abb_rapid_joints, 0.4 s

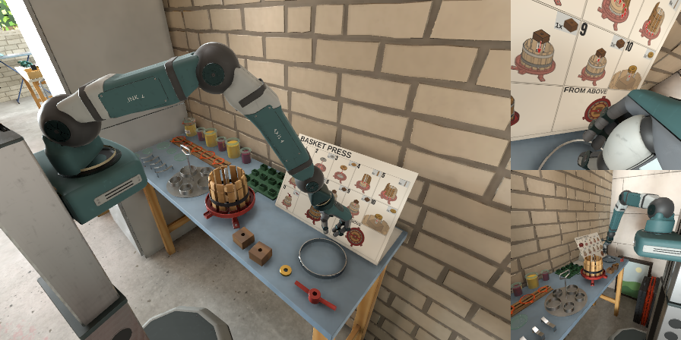R joints 51 69 82 1 6, 462 -467 902, -5 15 -99, 56 -81 -16, 13, tips 15 33 125, 23 60 126, 6 61 125. Torso joints 850. Base. Camera -130 -664 1535, 65 53 -55, 59 -80 -7
MoveAbsJ [51.0,69.5,81.8,0.5,5.6], vmax, fine, tool0;
g_MoveTo 12.5;
Set_thumb [14.9,32.9,124.5];
Set_index [23.4,60.3,125.7];
Set_middle [6.5,60.6,125.5];
Set_torso [850.0];
Set_base [0.0,0.0,0.0];

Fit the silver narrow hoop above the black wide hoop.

MoveAbsJ [55.6,78.6,69.8,-0.5,4.4], vmax, fine, tool0;
Set_thumb [14.7,32.7,124.5];
Set_index [23.4,60.4,125.7];
Set_middle [6.4,60.3,125.7];
Set_base [0.2,0.0,0.0];
